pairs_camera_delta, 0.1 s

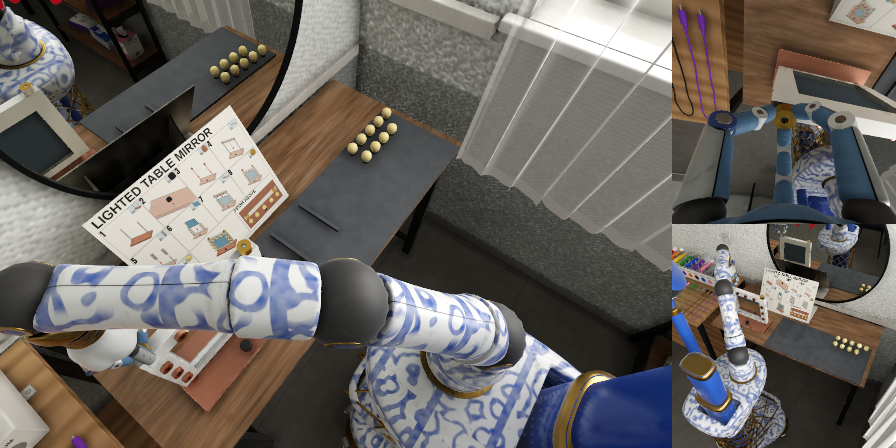R -317 205 599, 0 51 86, 82 -49 30, 21, tips 0 -18 145, 17 9 146, -16 9 145. Base. Camera 905, 0 -51 -86

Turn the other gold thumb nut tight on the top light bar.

position x=+0 y=+0 z=-1 rotation rx=+0.0 ry=+3.1 rz=+5.2 grip=+1 thumb thumb_x=+0 thumb_y=-1 thumb_z=+0 index index_x=+0 index_y=+0 index_z=+0 middle middle_x=+0 middle_y=+1 middle_z=+0 | base forward=+0 left=+0 turn_left=+0.0
